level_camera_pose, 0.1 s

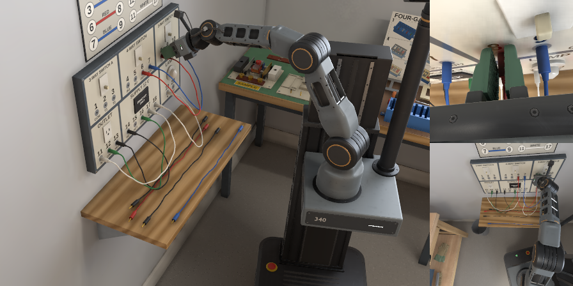R -138 873 1609, -81 53 25, 38 16 91, 11. Base. Camera 1213, 2 62 79, 100 -3 0
R465718652419553525538516591011 B500500500

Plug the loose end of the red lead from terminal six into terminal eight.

R466718652419554524538516591026
